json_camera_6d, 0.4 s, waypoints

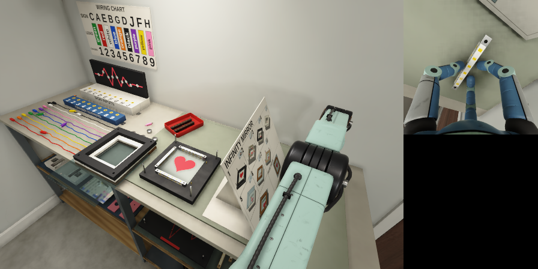R 430 148 773, -2 80 60, 47 -52 71, 28, tips 0 -22 147, 19 11 147, -19 11 147. Base. Camera 1445, 3 -79 -61
{"arm": {"position": [0.430, 0.148, 0.773], "rotation": [-0.882, -0.298, 0.365, 0.471, -0.524, 0.710], "gripper": 0.028, "thumb": [0.000, -0.022, 0.147], "index": [0.019, 0.011, 0.147], "middle": [-0.019, 0.011, 0.147]}, "base": [0.000, 0.000, 0.000]}

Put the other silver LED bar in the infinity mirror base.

{"arm": {"position": [0.430, 0.154, 0.777], "rotation": [-0.882, -0.298, 0.365, 0.471, -0.525, 0.709], "gripper": 0.021, "thumb": [0.000, -0.017, 0.147], "index": [0.014, 0.009, 0.146], "middle": [-0.015, 0.008, 0.147]}, "base": [0.000, 0.000, 0.000]}
